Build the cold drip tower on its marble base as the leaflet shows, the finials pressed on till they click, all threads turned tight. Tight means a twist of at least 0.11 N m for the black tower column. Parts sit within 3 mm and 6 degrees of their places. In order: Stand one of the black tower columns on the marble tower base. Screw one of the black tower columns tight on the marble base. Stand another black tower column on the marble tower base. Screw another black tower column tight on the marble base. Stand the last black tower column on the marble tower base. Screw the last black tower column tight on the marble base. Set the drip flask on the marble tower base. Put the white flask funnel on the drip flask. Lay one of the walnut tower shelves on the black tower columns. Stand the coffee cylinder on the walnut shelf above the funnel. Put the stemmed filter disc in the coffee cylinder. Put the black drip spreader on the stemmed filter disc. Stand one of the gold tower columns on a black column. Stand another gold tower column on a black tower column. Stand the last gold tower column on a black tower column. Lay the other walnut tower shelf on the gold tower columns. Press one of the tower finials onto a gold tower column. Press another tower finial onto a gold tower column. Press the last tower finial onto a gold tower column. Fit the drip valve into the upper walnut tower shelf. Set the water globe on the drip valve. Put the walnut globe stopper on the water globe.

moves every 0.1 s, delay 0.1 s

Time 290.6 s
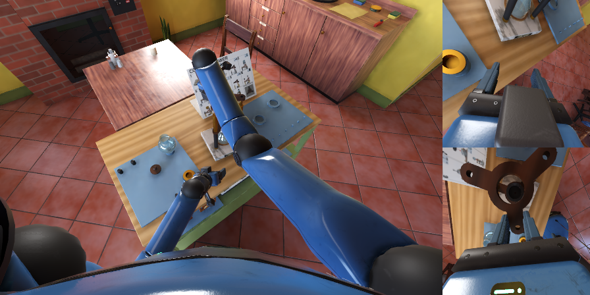C557 R488645395514597521583500445031e514606312 L488696342529571564595469491070e435653233 E503557

R501504499
R500504499
R500504500
R500504500
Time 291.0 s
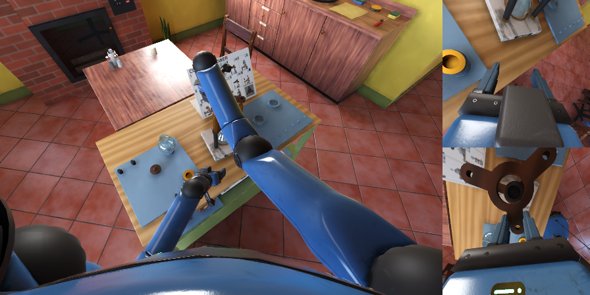C557 R488648394514597521583499445031e514608312 L487696342529571564595469491070e435653233 E503557

R500504500
R500504499
R500504499
R500504500
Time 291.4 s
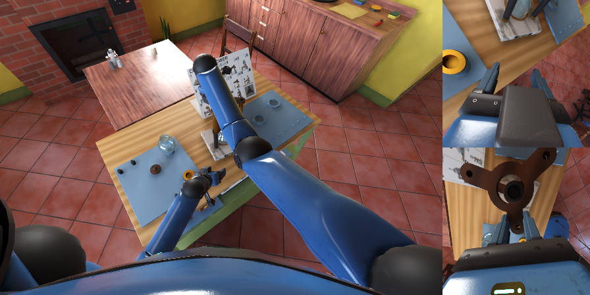C557 R488650394514597521584500445031e514608311 L487696342529571564595469491070e435653233 E503557

R500504500
R500504500
R500504499
R500504499
